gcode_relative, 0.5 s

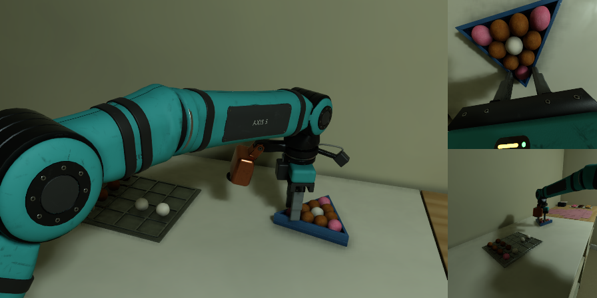R 942 -124 41, 0 0 -100, -80 -59 0, 39. Camera 166 -444 558, 76 50 -42, 56 -83 5

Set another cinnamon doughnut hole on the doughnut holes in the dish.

G91 G1 X-10.9 Y51.2 Z27.1
